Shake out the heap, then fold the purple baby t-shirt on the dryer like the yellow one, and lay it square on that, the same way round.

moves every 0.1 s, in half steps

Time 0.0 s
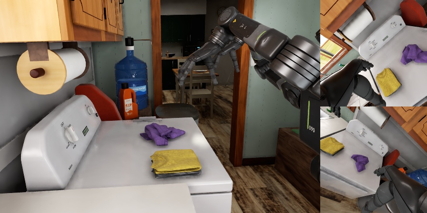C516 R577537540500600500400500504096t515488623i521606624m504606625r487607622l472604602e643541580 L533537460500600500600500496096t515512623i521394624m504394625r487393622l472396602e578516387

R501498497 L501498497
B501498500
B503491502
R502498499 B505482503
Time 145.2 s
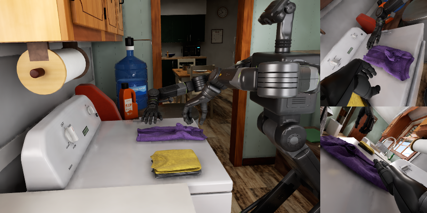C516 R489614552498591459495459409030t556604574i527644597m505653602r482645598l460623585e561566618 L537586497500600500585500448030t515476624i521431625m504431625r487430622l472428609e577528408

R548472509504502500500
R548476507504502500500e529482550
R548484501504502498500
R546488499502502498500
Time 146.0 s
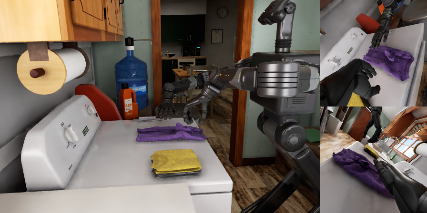C516 R510608553496593464490464407030t556604574i527644597m505653602r482645598l460623585e574561636 L537586497500600500585500448030t515476624i521431625m504431625r487430622l472428609e577528408

R553494491502502498500e522484525
R551496491502502498500
R547496491502504500500
R547498491502504500500
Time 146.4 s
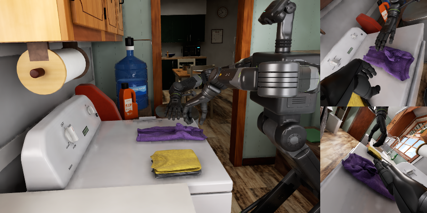C516 R521607551496594466488466407030t556604574i527644597m505653602r482645598l460623585e579558642 L537586497500600500585500448030t515476624i521431625m504431625r487430622l472428609e577528408

R543496493502502500500
R537498492502502500500
R530510494
R526524494
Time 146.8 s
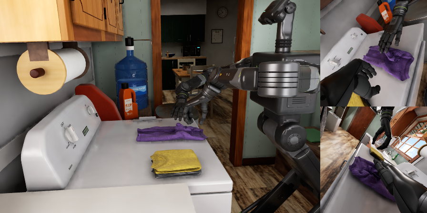C516 R528608550495594467486467407030t556604574i527644597m505653602r482645598l460623585e582557644 L537586497500600500585500448030t515476624i521431625m504431625r487430622l472428609e577528408

R521534491
R513540489
R507538480e487512487
R504536472e481512483
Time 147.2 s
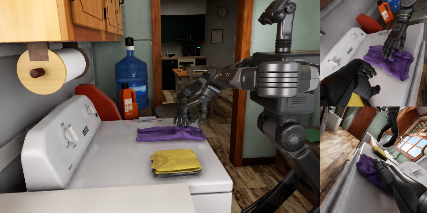C516 R531616547495594467486467407030t556604574i527644597m505653602r482645598l460623585e582560643 L537586497500600500585500448030t515476624i521431625m504431625r487430622l472428609e577528408

R502530474e485516483
R503530482
R502524492
R502518496
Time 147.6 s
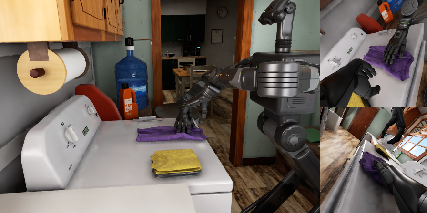C516 R531623543495594467486467407030t556604574i527644597m505654602r482645598l460623585e580564640 L537586497500600500585500448030t515476624i521431625m504431625r487430622l472428609e577528408

hold
hold
hold
R502500500
R502502500
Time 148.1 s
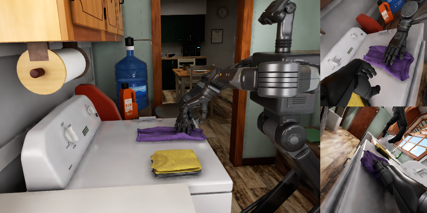C516 R531624543495594467486467407030t556604574i527644597m505654602r482645597l460623585e580564640 L537586497500600500585500448030t515476624i521431625m504431625r487430622l472428609e577528408

R502504500
R502504498
hold
R500502500
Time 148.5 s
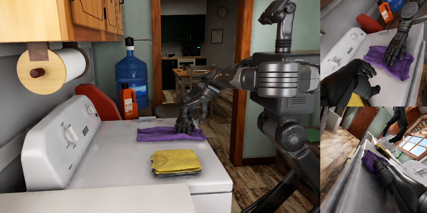C516 R531625543495594467486467407030t556604574i527644597m505654601r482645597l460623585e580565640 L537586497500600500585500448030t515476624i521431625m504431625r487430622l472428609e577528408

hold
hold
R502500498i499499501m500499501
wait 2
R502500500
R502498500m499499501
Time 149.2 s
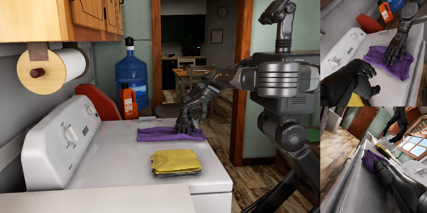C516 R531625543495594467486467407030t556604574i527644596m504653602r482645597l460623585e580565640 L537586497500600500585500448030t515476624i521431625m504431625r487430622l472428609e577528408

R502490500i500499501
R500478500
R500468500m500500501
R500458500502502500500m501501500
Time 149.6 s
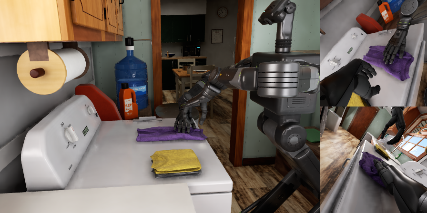C516 R531621543495594467486467407029t556604574i527643597m504653602r482645597l460623585e580563640 L537586497500600500585500448030t515476624i521431625m504431625r487430622l472428609e577528408

R502454500502504500500i500501499
R504456500502510498500m500500499
R508458502502516498500m500501498
R512460505502522498500e509458519
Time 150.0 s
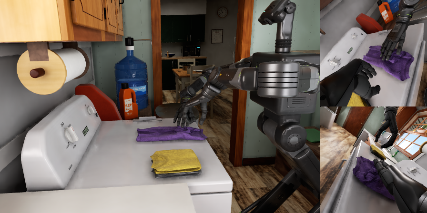C516 R532612544493595470477469408029t556604574i527644596m504652604r482645597l460623585e580557643 L537586497500600500585500448030t515476624i521431625m504431625r487430622l472428609e577528408

R515464509502526498500m500502497e515460521
R519466509502526496500e517462521
R521468509502524496500e519476517
R522468507502526496500m500503497e521486515
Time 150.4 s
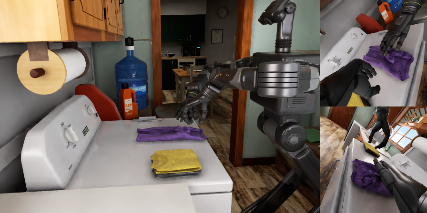C516 R536605546490596473460471413029t556604574i527644596m504651605r482645597l460623585e584550647 L537586497500600500585500448030t515476624i521431625m504431625r487430622l472428609e577528408

R520470503502526498500
R518470501500526498500m500503496
R516470499498526500500
R516472499496526502500m500500499
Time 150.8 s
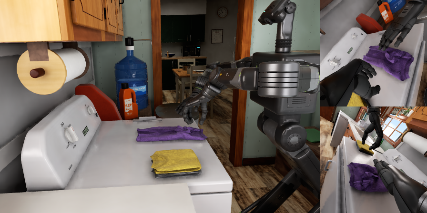C516 R539599546485596475444471422030t556604574i527644596m504654601r482645597l460623585e588550650 L537586497500600500585500448030t515476624i521431625m504431625r487430622l472428609e577528408

R518472497494524502500m500499501
R518472497494524500500
R514476497496524500500
R512478497496520502500
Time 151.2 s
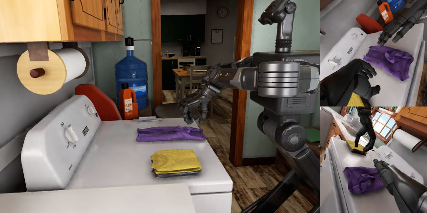C516 R542594546480595474431468435030t556604574i527644596m504653602r482645597l460623585e590552650 L537586497500600500585500448030t515476624i521431625m504431625r487430622l472428609e577528408

R512484495498514502500
R508488496498510500500
R504494496498506500500
R502498498
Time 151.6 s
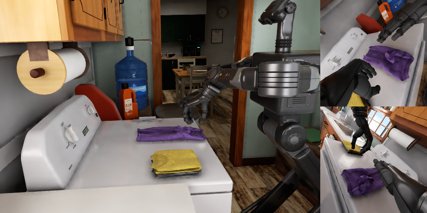C516 R543592545478594474427466440030t556604574i527644596m504653602r482645597l460623585e590554650 L537586497500600500585500448030t515476624i521431625m504431625r487430622l472428609e577528408

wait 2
Ri500499501
Rt512490506i499494507m500497503
Rt523464523i497484516m500486512r501493507l501499502
Rt511435539i496476520m500472518r503484514l504494507
